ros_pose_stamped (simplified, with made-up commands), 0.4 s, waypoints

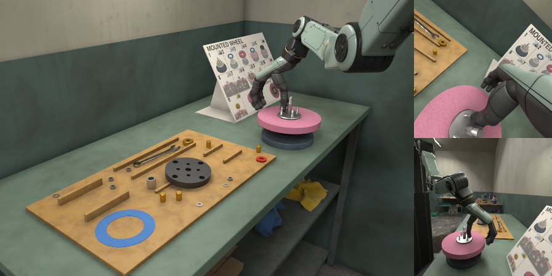R 703 -259 102, -13 -4 -99, 94 31 -13, 70, tips 19 11 149, 27 101 150, 5 101 150, -16 101 145. Base. Camera -116 556 493, 75 -52 -41, -57 -83 0
pose: {position: {x: 0.7031, y: -0.2587, z: 0.1017}, orientation: {x: -0.587, y: -0.807, z: 0.052, w: 0.041}}
gripper: {position: 0.0703}
thumb: {thumb_x: 0.0194, thumb_y: 0.0114, thumb_z: 0.1487}
index: {index_x: 0.0273, index_y: 0.1008, index_z: 0.1500}
middle: {middle_x: 0.0052, middle_y: 0.1009, middle_z: 0.1498}
ring: {ring_x: -0.0161, ring_y: 0.1009, ring_z: 0.1451}
base: {forward: 0.0000, left: 0.0000, turn_left: 0.000}

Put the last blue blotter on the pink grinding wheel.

pose: {position: {x: 0.7034, y: -0.2586, z: 0.1617}, orientation: {x: -0.587, y: -0.807, z: 0.052, w: 0.041}}
gripper: {position: 0.0705}
thumb: {thumb_x: 0.0194, thumb_y: 0.0110, thumb_z: 0.1483}
index: {index_x: 0.0272, index_y: 0.1010, index_z: 0.1500}
middle: {middle_x: 0.0052, middle_y: 0.1006, middle_z: 0.1498}
ring: {ring_x: -0.0161, ring_y: 0.1011, ring_z: 0.1451}
base: {forward: -0.0001, left: 0.0000, turn_left: 0.000}
